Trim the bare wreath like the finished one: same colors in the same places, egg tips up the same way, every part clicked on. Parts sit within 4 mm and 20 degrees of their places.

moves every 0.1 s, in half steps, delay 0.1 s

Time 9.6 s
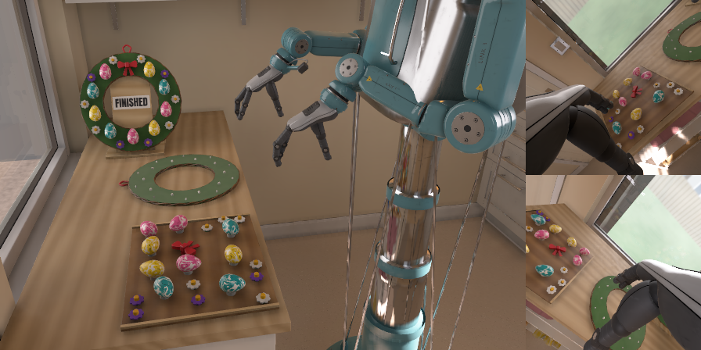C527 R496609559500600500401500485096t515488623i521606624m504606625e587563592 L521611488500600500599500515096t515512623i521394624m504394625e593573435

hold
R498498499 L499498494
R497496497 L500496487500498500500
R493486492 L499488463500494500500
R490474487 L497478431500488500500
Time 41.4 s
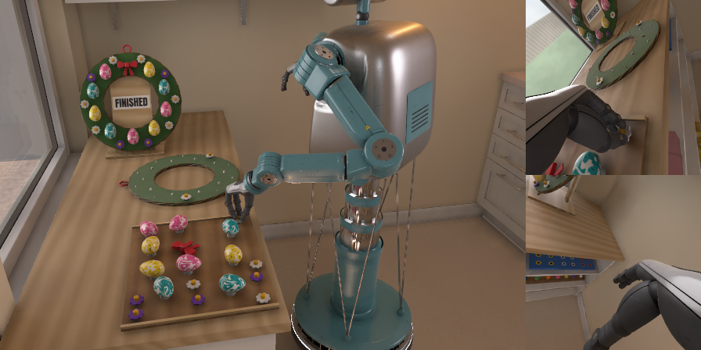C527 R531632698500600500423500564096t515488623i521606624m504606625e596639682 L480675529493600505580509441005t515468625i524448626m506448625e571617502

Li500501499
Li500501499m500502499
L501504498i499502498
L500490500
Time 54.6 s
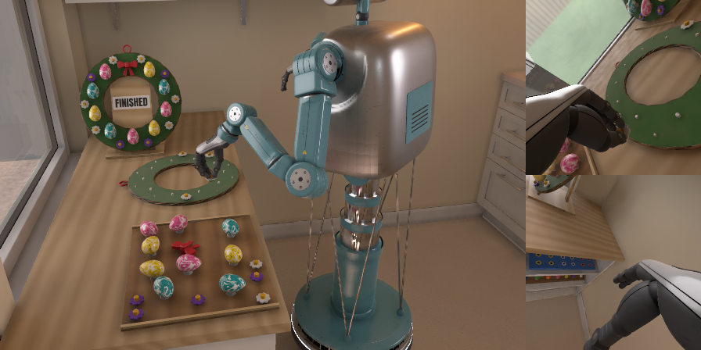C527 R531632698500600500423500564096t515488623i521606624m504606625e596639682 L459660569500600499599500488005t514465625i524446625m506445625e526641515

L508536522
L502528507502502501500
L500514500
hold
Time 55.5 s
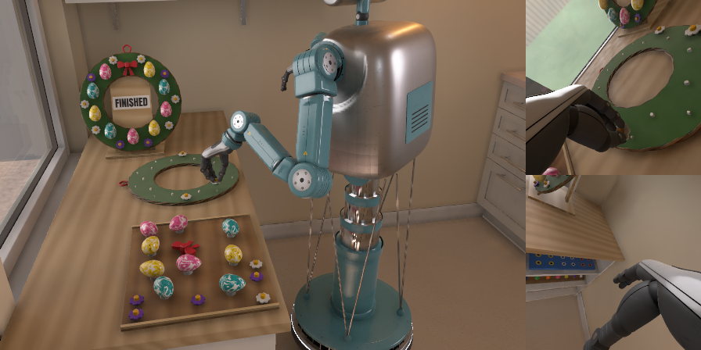C527 R531632698500600500423500564096t515488623i521606624m504606625e596639682 L460667573500600500598500483005t514465625i524446625m506445625e530641516

L502522501500492500500
L502522501
L500518500500498500500
L500514500
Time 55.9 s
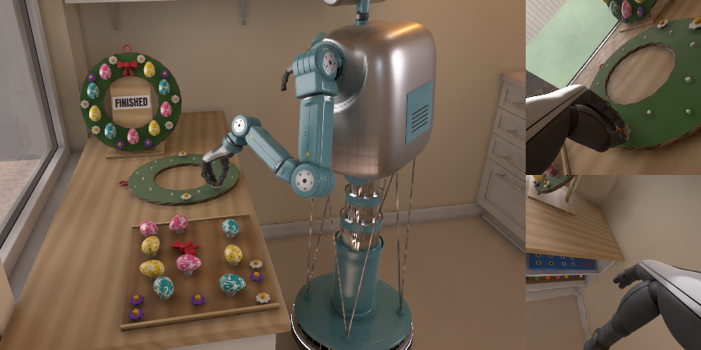C527 R531632698500600500423500564096t515488623i521606624m504606625e596639682 L461671574500600500599500487005t514465625i524446625m506445625e532642517

L500514500
L500516500
L500516500
L501518498
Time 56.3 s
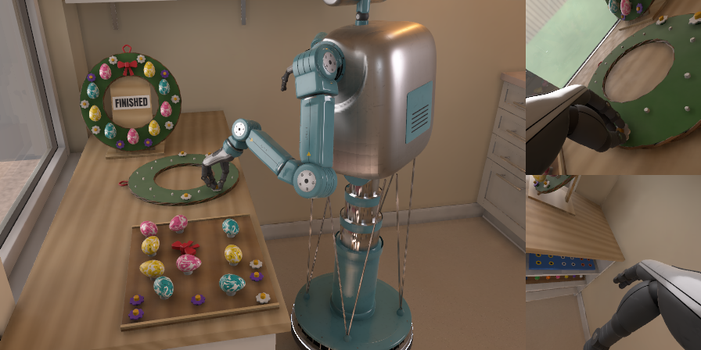C527 R531632698500600500423500564096t515488623i521606624m504606625e596639682 L460673574499600500599501487004t514465625i523446625m506445625e533642517

L501518498
hold
L501510498
L501502498
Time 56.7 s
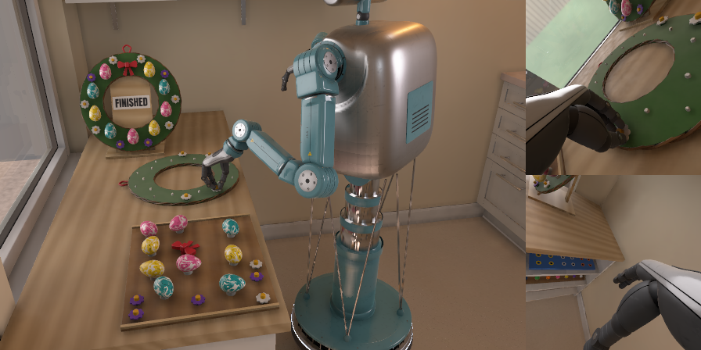C527 R531632698500600500423500564096t515488623i521606624m504606625e596639682 L460673574499600500599501487004t514466625i523447625m506446625e533642517

L501498498
L501496498
hold
hold
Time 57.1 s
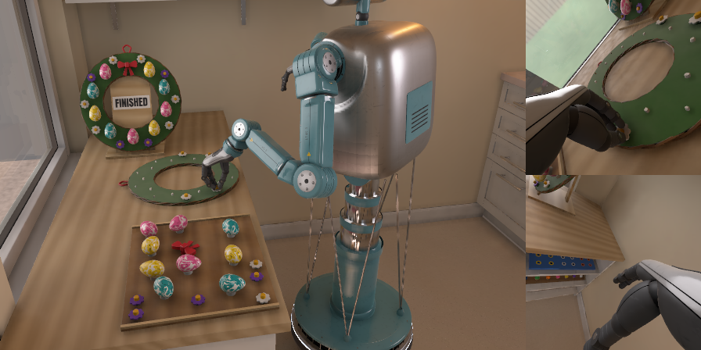C527 R531632698500600500423500564096t515488623i521606624m504606625e596639682 L460673574500600500599500487004t514464625i524446626m506445625e533642517

L500500500t501496499
L500502500t500499500i500501500m500501500
Lt500501500i500499500m500499500
L500498500t500501500i500498500m500498500
L501486498t500502500m500498500
L499470494t500502500i500497500m500497500
L494454479t500505500i500493500m500494500
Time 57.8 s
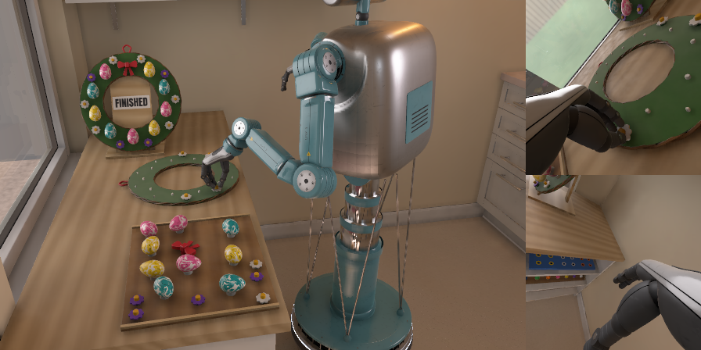C527 R531632698500600500423500564096t515488623i521606624m504606625e596639682 L460670573500600500599500487008t514466625i524443625m506442625e532642517

L489446460t501510500i500488500m500489500
L485458426t501513500i500485500m500486500
L484476399
L486490378
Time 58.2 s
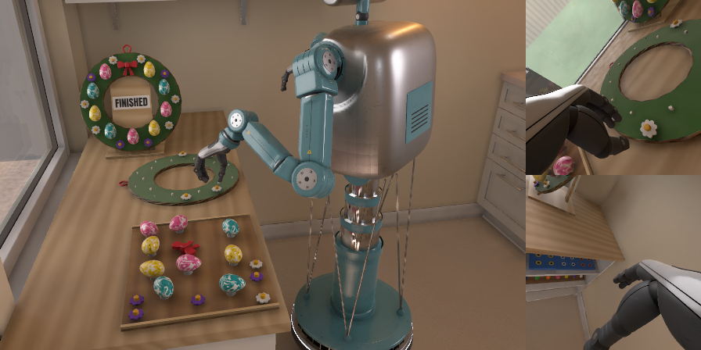C527 R531632698500600500423500564096t515488623i521606624m504606625e596639682 L457662556500600500599500487036t515479625i524428625m506428625e533637508

L491496369
L501500359500498500500
L509500355
L523500351
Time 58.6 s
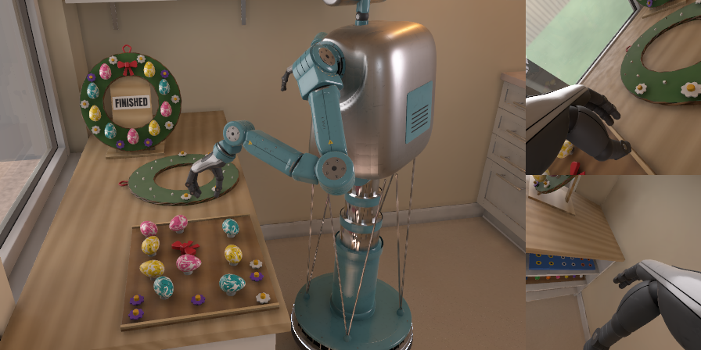C527 R531632698500600500423500564096t515488623i521606624m504606625e596639682 L458662531500600501599500487038t515480625i524427625m506427625e546624496

L531500350e577442478
L543500349e575478512
L554500351e568506534
L570502356e561494526
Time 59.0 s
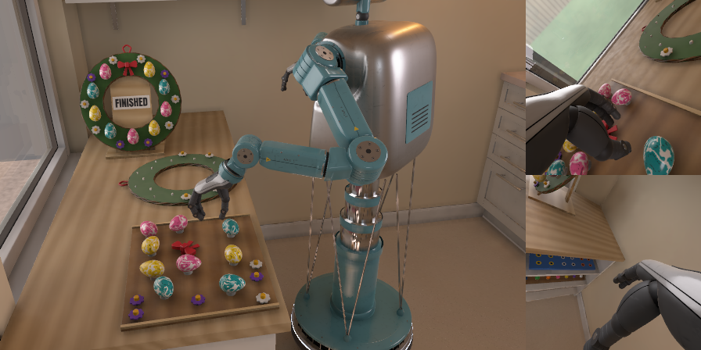C527 R531632698500600500423500564096t515488623i521606624m504606625e596639682 L467661500500600501599500488038t515480625i524427625m506427625e562618496

L582502361498500499500e556470510
L592500368e547476512
L593500382e535492518
L579504412e524496515
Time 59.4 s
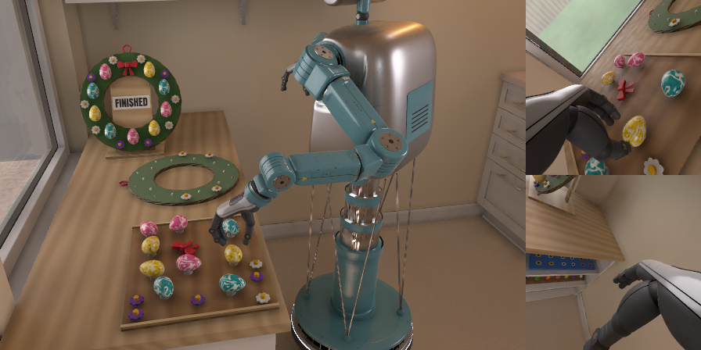C527 R531632698500600500423500564096t515488623i521606624m504606625e596639682 L485661472500600501599500488038t515480625i524427625m506427625e572614500

L558506441e513504513
L532512470e503514513
L512516489e496520512
Le494516508
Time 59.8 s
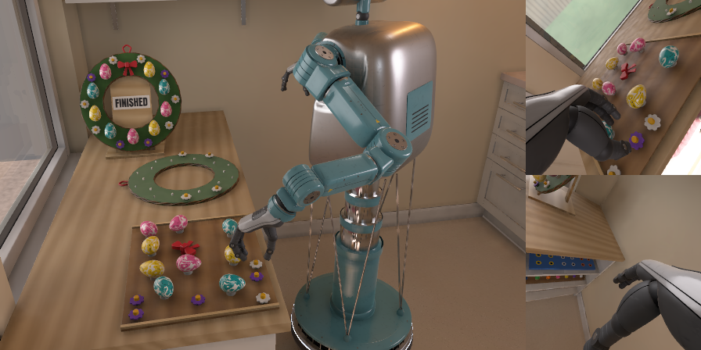C527 R531632698500600500423500564096t515488623i521606624m504606625e596639682 L493663464500600500599500488038t515480625i524427625m506427625e573616502

hold
hold
L500516500499500504500t500495500i500503500m500503500
L502532501500500510500t500493500i500505500m500505500
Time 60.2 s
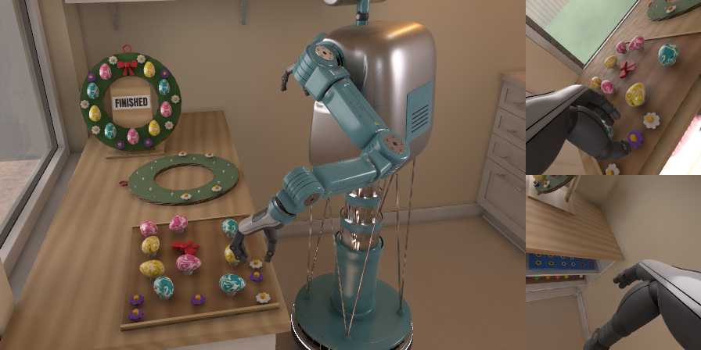C527 R531632698500600500423500564096t515488623i521606624m504606625e596639682 L493665464499600500599501488037t515479625i524427625m506427625e572618503

L502544501503500513500i500505500m500505500
L502546501501500511500t500494500i500505500m500505500
L500538500t500495500i500505500m500505500
L500526500500500503500t500495500i500505500m500505500
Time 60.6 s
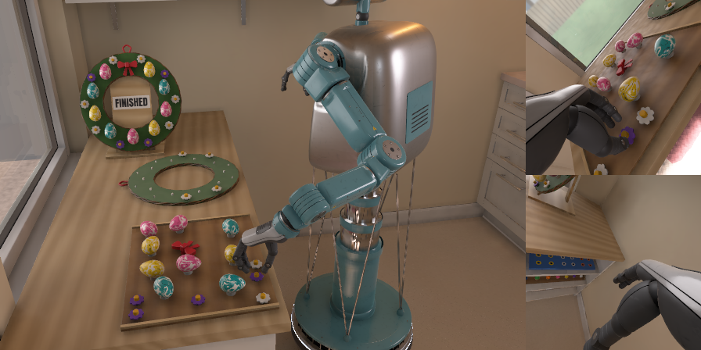C527 R531632698500600500423500564096t515488623i521606624m504606625e596639682 L493674464492600501599508488022t515471625i524434626m506434625e571623507

L500512500t500495500i500505500m500505500
Lt500495500i500506500m500505500
Lt500494500i500506500m500505500
Lt500498499i500501499m500501499
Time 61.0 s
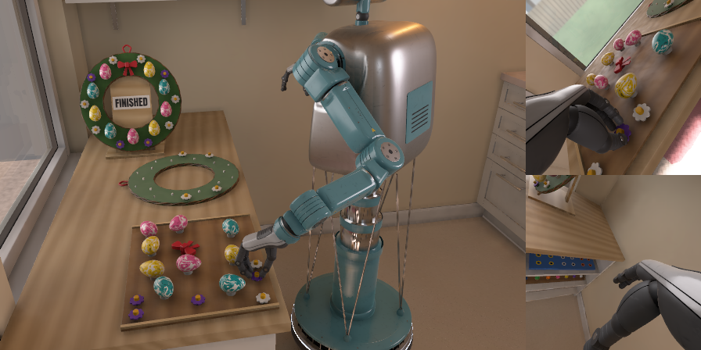C527 R531632698500600500423500564096t515488623i521606624m504606625e596639682 L493675464491600501599509488013t515467625i524440626m506438626e571623508

L500504500t500495498i500501499m500503498
L500508500t501492497i499502499m500504498
hold
Lm500505498
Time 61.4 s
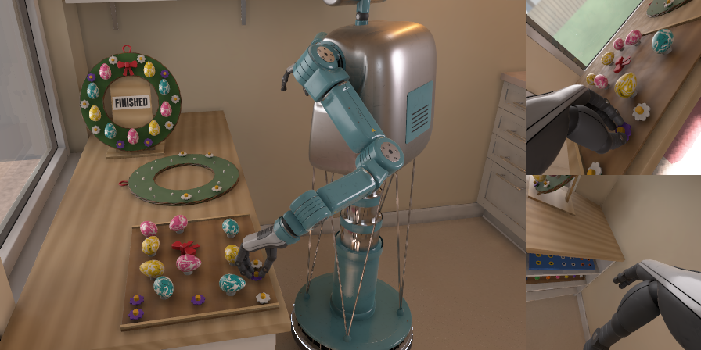C527 R531632698500600500423500564096t515488623i521606624m504606625e596639682 L493675464491600501599509488012t515466624i524440625m506437626e571623508

hold
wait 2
L500502500
L499490502
L496472505
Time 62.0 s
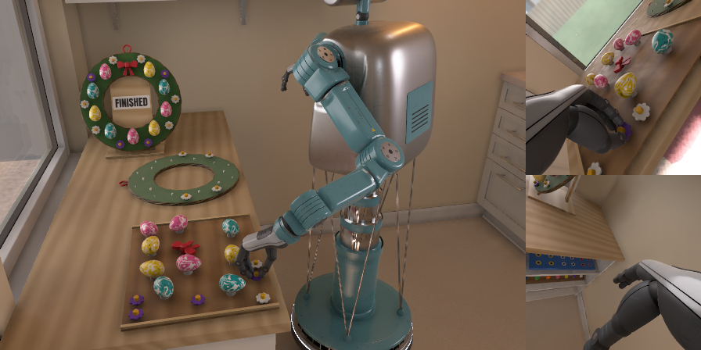C527 R531632698500600500423500564096t515488623i521606624m504606625e596639682 L493675465491600501599509488012t515466624i524440626m506438626e571623508

L482446519500502500500
L464432541500506497500
L441436573499512494500
L426450600499516494500
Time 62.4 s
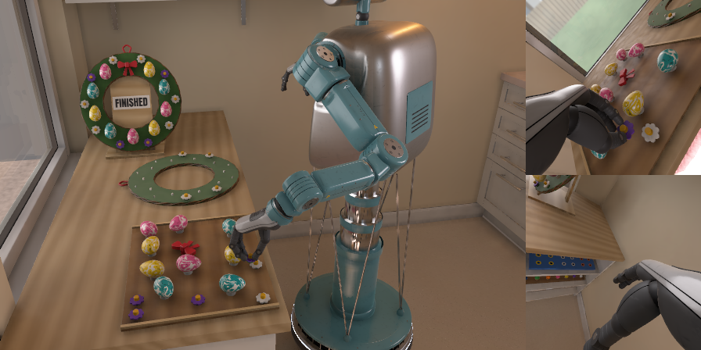C527 R531632698500600500423500564096t515488623i521606624m504606625e596639682 L486663473493600501598507484010t515465624i524439626m506441624e572620505

L421472619499520494500
L425490630499520494500
L435498638499520494500e450528495
L443500640501520496500
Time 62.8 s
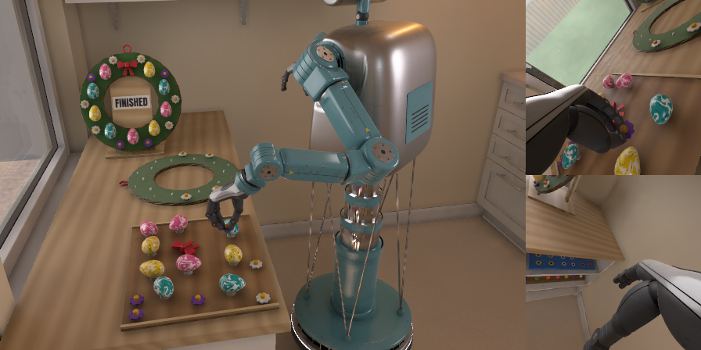C527 R531632698500600500423500564096t515488623i521606624m504606625e596639682 L471659499498600500595502470010t515465624i524439626m506441624e563622501

L454500643500520497500
L462500645500520497500
L471498647501518498500
L480500646500518500500
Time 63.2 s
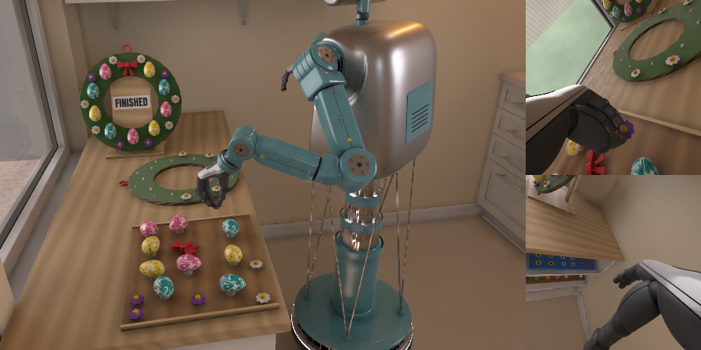C527 R531632698500600500423500564096t515488623i521606624m504606625e596639682 L463659529500600500590499457010t515465624i524439626m506441624e551629502

L491500645500520500500e438540529
L499500641502520501500e437540536
L509500638503520500500e442538540
L514500635503520500500e442534546
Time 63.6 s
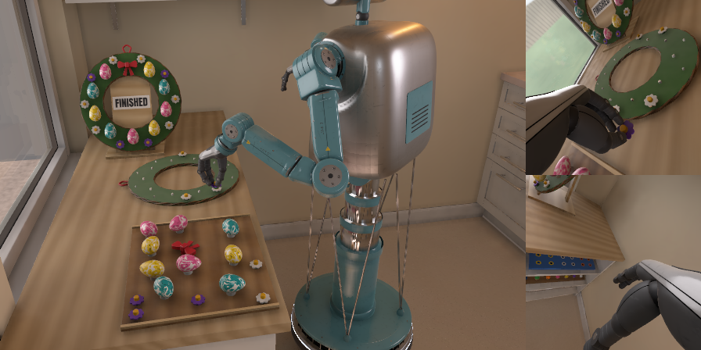C527 R531632698500600500423500564096t515488623i521606624m504606625e596639682 L462659562500600500583500444010t515465624i524439626m506441624e538637509

L522498631500520500500e447532552
L530500625500520500500e453530557
L533500617501520498500
L534504605501518498500
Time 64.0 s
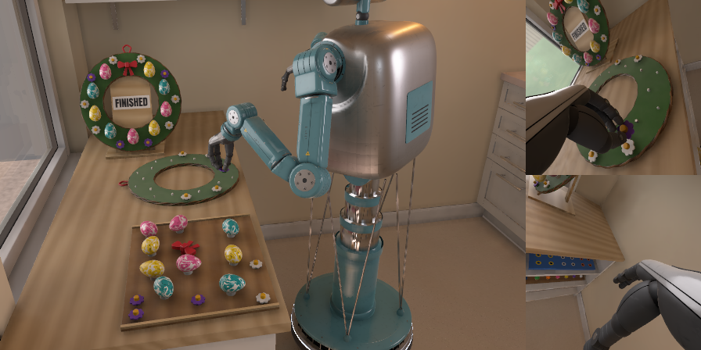C527 R531632698500600500423500564096t515488623i521606624m504606625e596639682 L467659584500600499575499434010t515465624i524439626m506441624e527643521

L530516581503514500500
L523528555503510500500
L513534529500506500500
L504532511500504500500
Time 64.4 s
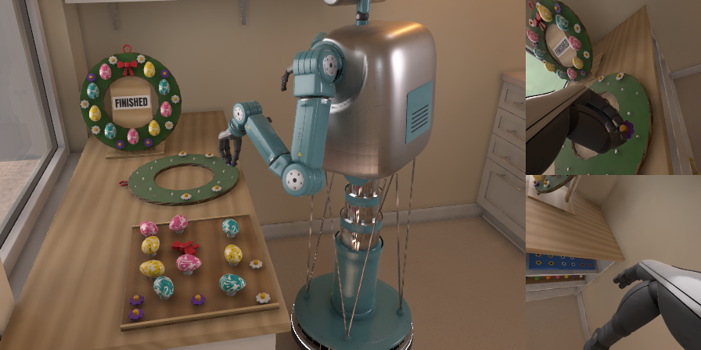C527 R531632698500600500423500564096t515488623i521606624m504606625e596639682 L471665597500600499570499428010t515465624i524439626m506441624e526646527

L502522501
hold
hold
L500500500
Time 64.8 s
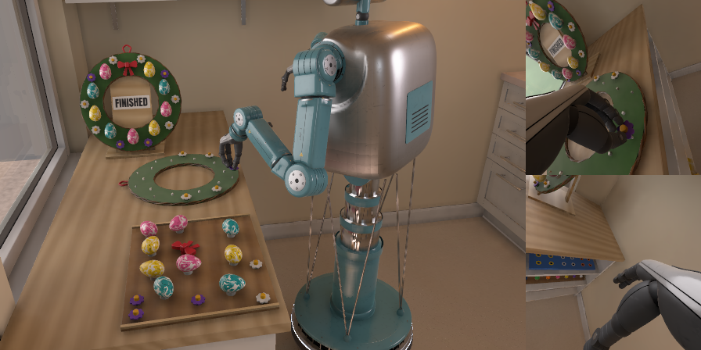C527 R531632698500600500423500564096t515488623i521606624m504606625e596639682 L472666597500600500569500428010t515465624i524439626m506441624e528646526

hold
L497506497500492500500
L494516495500478500500
L492522494500474500500
L495524496500482500500
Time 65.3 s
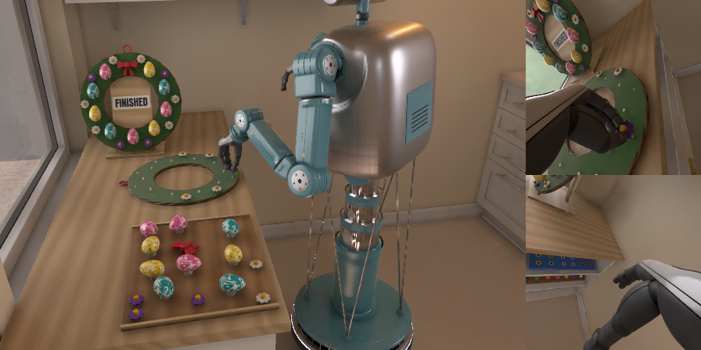C527 R531632698500600500423500564096t515488623i521606624m504606625e596639682 L471669596500600500577500437010t515465624i524439626m506441624e531647528

L497522497500490500500
L498516499
L500512500
L500514500
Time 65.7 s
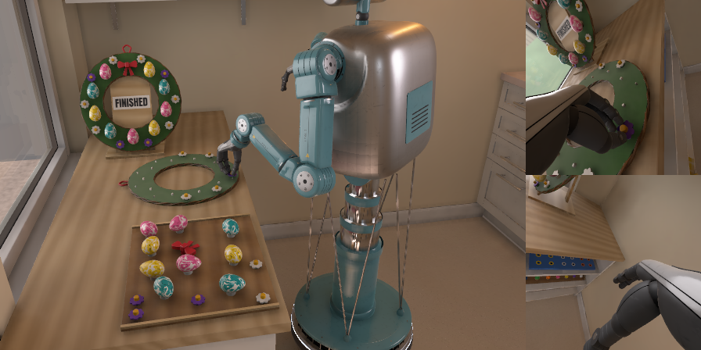C527 R531632698500600500423500564096t515488623i521606624m504606625e596639682 L470673596500600500580500440010t515465624i524439626m506441624e534647529

L500516500
L500516500
L500518500
hold
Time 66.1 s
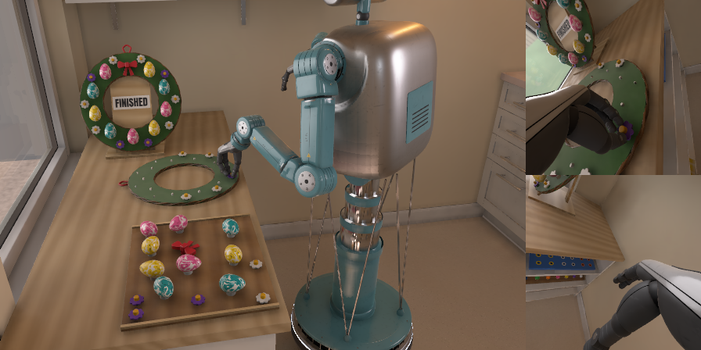C527 R531632698500600500423500564096t515488623i521606624m504606625e596639682 L470674596500600501580501440010t514467624i523440625m506442624e534647529

L501514498
L501506498
L501500498
L500498500
L500496500
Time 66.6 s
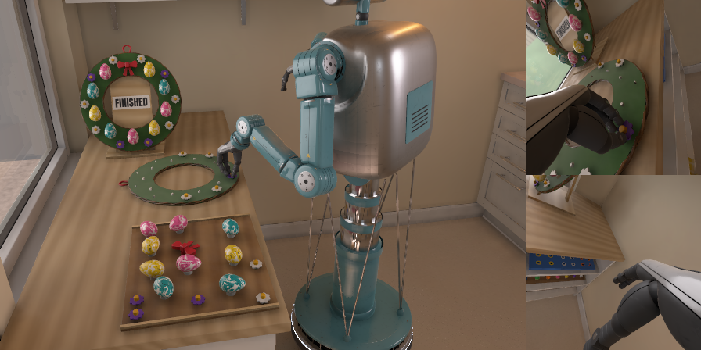C527 R531632698500600500423500564096t515488623i521606624m504606625e596639682 L470674596500600500580500440010t515466624i523439626m506442624e534647529

Lt501496499i500502499m500499501
Lt501497499m500498501
hold
Lt501496499
hold
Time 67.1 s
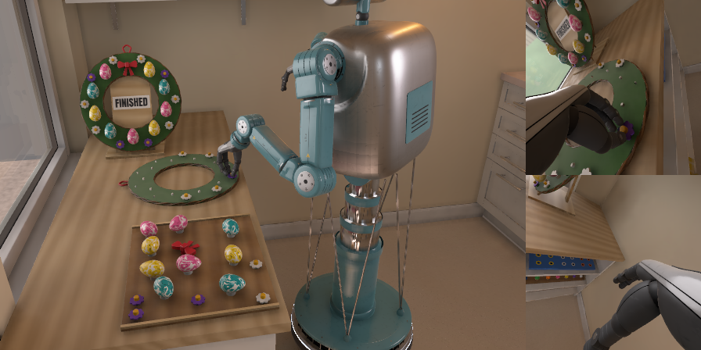C527 R531632698500600500423500564096t515488623i521606624m504606625e596639682 L470673596500600500580500440008t515464624i523441625m506441625e534647529

L500502500t500502500i500497500m500497500
L500504500t500510501i500490501m500491501
Lt500515501i500487501m500487501
L500500500t500513500i500489500m500489500
L500486500t500508500i500494500
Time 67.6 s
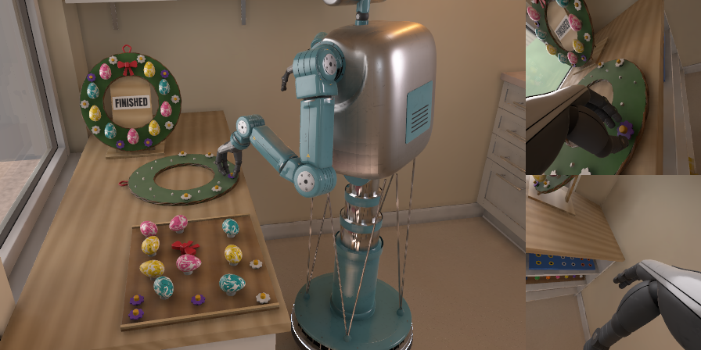C527 R531632698500600500423500564096t515488623i521606624m504606625e596639682 L470674596500600500580500440032t515476624i523429625m506429626e534647529

L497468497
L487452484500498500500
L478446467500494500500
L463456441500492500500
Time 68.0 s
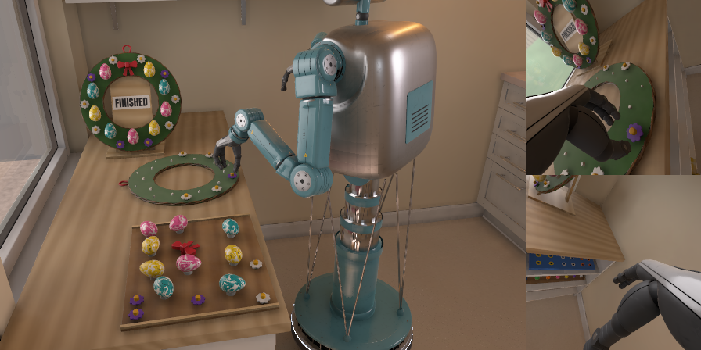C527 R531632698500600500423500564096t515488623i521606624m504606625e596639682 L467664591500600500582500442038t515480624i524427625m506426625e530647528

L451474421500490500500
L444490403500488500500
L444498395500486500500e505480453
L447500387499486502500e511478455
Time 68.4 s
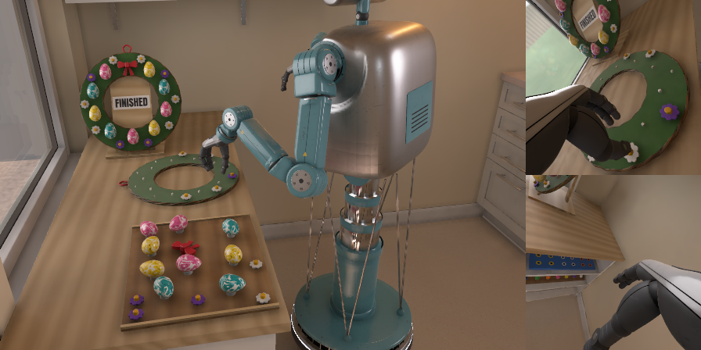C527 R531632698500600500423500564096t515488623i521606624m504606625e596639682 L456661571500600501586500449038t515480624i524427625m506426625e528643519

L451500380499486502500e512476453
L454500373500486500500e513474452
L461500368500486500500e515472456
L467500363497486500500e517472460
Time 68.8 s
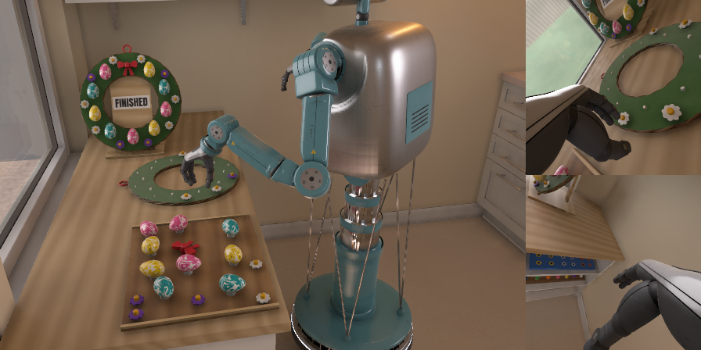C527 R531632698500600500423500564096t515488623i521606624m504606625e596639682 L448661548500600501590500457038t515480624i523427625m506426625e531637509

L471500358497486500500
L479502354500486500500
L487500351500486500500
L496500347499486502500
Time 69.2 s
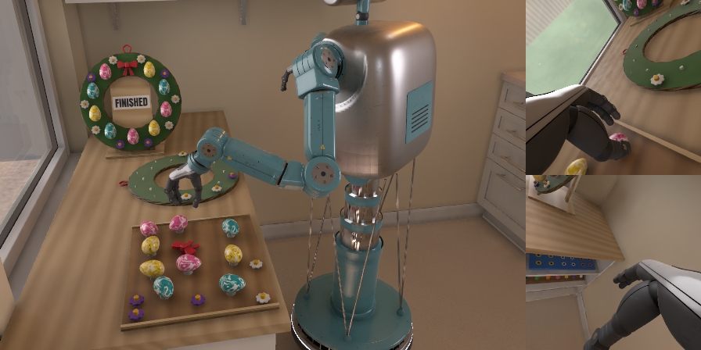C527 R531632698500600500423500564096t515488623i521606624m504606625e596639682 L444661518500600501594500466038t515480624i523427625m506426625e534631501

L503500348497486500500
L512502345497486500500
L521500344497486500500
L531500345500486500500
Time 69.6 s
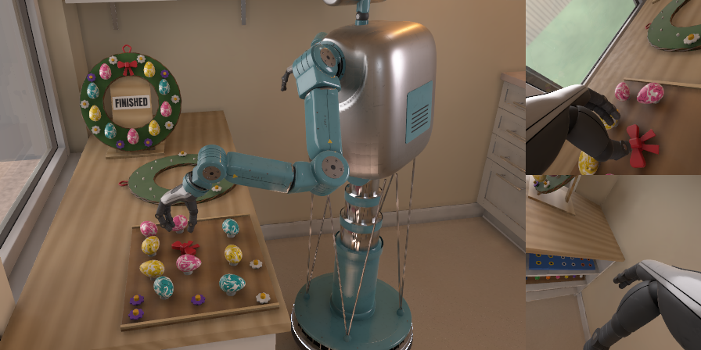C527 R531632698500600500423500564096t515488623i521606624m504606625e596639682 L446661485500600500597500475038t515480624i523427625m506426625e536625495

L540500347500486500500
L547500353498486499500
L551502364498486499500
L546504393497490500500
